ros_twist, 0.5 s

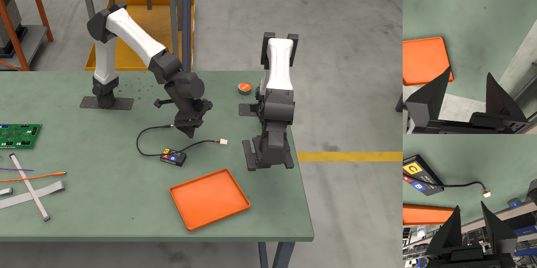R 265 50 81, 9 48 -87, -93 34 9, 45. L 389 264 117, -8 -4 -100, -18 98 -3, 75. Camera 1179 157 988, -70 -6 -71, -8 100 -1

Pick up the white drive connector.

right_twist: {linear: {x: -0.046, y: 0.125, z: -0.043}, angular: {x: 0.18, y: -0.16, z: 0.46}}
right_gripper: {position: 0.045}
left_twist: {linear: {x: -0.001, y: -0.013, z: 0.001}, angular: {x: -0.03, y: 0.01, z: 0.09}}
left_gripper: {position: 0.075}
